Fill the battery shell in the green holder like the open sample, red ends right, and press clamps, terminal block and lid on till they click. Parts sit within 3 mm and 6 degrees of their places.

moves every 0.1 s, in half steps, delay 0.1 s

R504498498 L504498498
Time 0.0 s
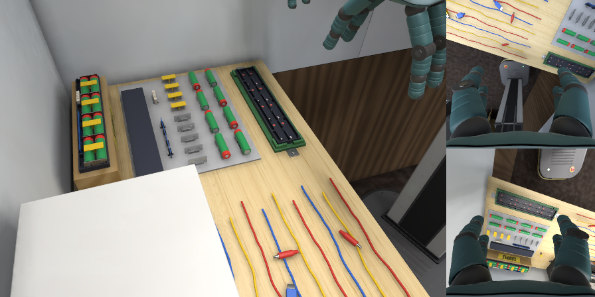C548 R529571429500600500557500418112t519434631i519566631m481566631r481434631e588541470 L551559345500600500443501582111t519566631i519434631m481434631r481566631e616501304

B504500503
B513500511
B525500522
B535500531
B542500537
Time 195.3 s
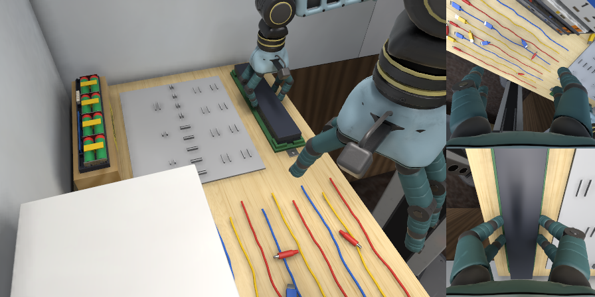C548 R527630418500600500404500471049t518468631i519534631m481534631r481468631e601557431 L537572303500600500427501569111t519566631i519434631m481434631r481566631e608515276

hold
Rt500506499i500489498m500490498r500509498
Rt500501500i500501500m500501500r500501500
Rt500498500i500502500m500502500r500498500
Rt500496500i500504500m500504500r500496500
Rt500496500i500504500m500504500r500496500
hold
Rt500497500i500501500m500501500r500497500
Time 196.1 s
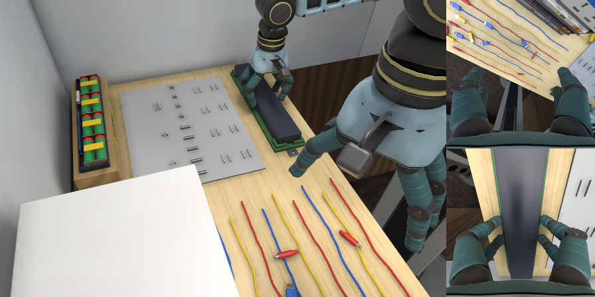C548 R527630418500600500404500471059t518463631i519539631m481539631r481463631e601557431 L537572303500600500427501569111t519566631i519434631m481434631r481566631e608515276

hold
R503496501
R503490501
R503482501
R503476501
R503478501
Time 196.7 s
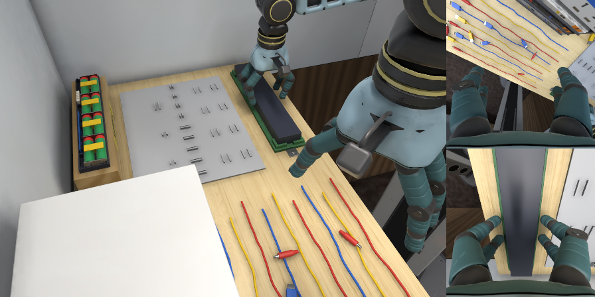C548 R527628418500600500404500470061t518462631i519539631m481539631r481462631e601557432 L537572303500600500427501569111t519566631i519434631m481434631r481566631e608515276

hold
hold
hold
Rt500505500i500495500m500495500r500505500
hold
Rt500505500i500495500m500495500r500505500
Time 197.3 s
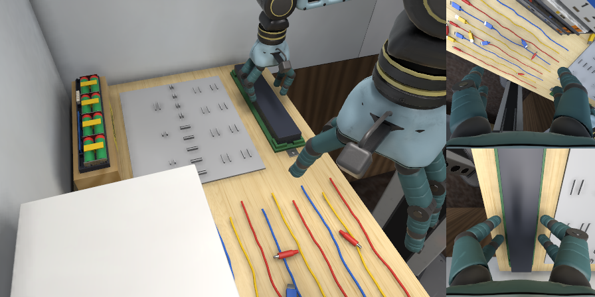C548 R527626418500600500404500471057t518464631i519537631m481537631r481464631e601556432 L537572303500600500427501569111t519566631i519434631m481434631r481566631e608515276

Rt500505500i500495500m500495500r500505500
Rt500505500i500495500m500495500r500505500
Rt500505500i500495500m500495500r500505500
Rt500504500i500495500m500495500r500505500
Rt500505500i500495500m500495500r500505500
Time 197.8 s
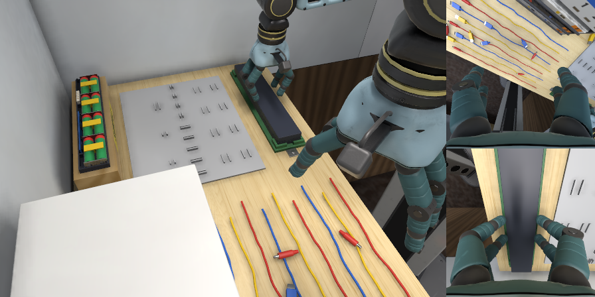C548 R527626418500600500404500471044t518470631i519531631m481531631r481470631e601556432 L537572303500600500427501569111t519566631i519434631m481434631r481566631e608515276

Rt500504500i500495500m500495500r500505500
Rt500504500i500495500m500495500r500505500
Rt500504500i500495500m500495500r500505500
Rt500504500i500495500m500495500r500505500
Rt500504500i500495500m500495500r500505500
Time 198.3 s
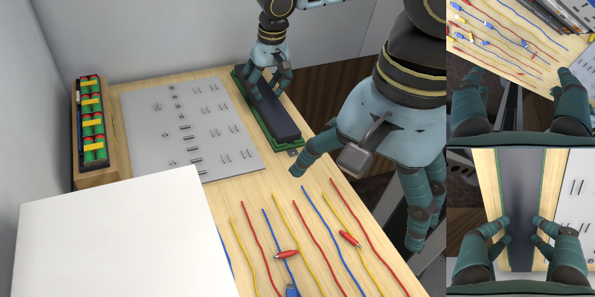C548 R527626418500600500404500471030t518477631i519523631m481523631r481477631e601556432 L537572303500600500427501569111t519566631i519434631m481434631r481566631e608515276

Rt500504500i500495500m500495500r500505500
Rt500504500i500495500m500495500r500505500
Rt500504500i500495500m500495500r500505500
Rt500504500i500495500m500495500r500505500
Rt500504500i500495500m500495500r500505500
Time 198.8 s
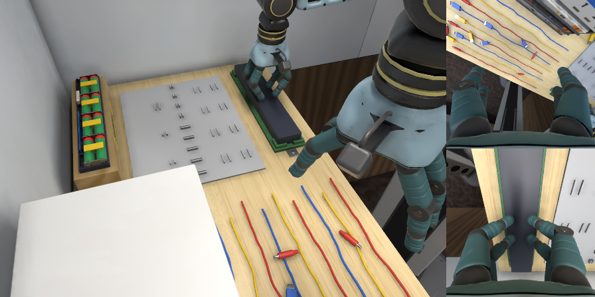C548 R527626418500600500404500471018t518483631i519517631m481517631r481483631e601556432 L537572303500600500427501569111t519566631i519434631m481434631r481566631e608515276

Rt500504500i500495500m500495500r500505500
Rt500504500i500495500m500495500r500505500
Rt500504500i500495500m500495500r500505500
Rt500504500i500495500m500495500r500505500
Rt500504500i500495500m500495500r500505500
